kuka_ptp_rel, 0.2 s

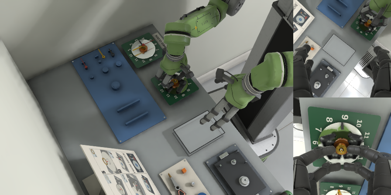R joints -25 -9 15 104 125 141 133, 373 -58 37, 0 0 -100, 96 30 0, 20, tips 18 -19 131, 18 17 131, -18 9 128, -18 -10 128. L joints 11 -38 43 129 130 162 154, 346 164 212, 31 -28 -91, -71 -70 -2, 126, tips 18 74 147, 18 -74 147, -18 -74 147, -18 74 147. Torso joints 783. Base. Camera 718 499 1054, -20 -45 -87, -92 39 1

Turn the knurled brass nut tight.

R: PTP_REL {A1 -0.16, A2 -0.01, A3 2.56, A4 -3.05, A5 0.59, A6 -0.70, A7 -23.31}
R: GRIP(24.9)
R: SET_thumb({thumb_x 0.0, thumb_y 1.0, thumb_z -0.5})
R: SET_index({index_x 0.0, index_y 1.7, index_z -0.5})
R: SET_middle({middle_x 0.0, middle_y 4.8, middle_z 1.6})
R: SET_ring({ring_x 0.0, ring_y -3.1, ring_z 1.0})
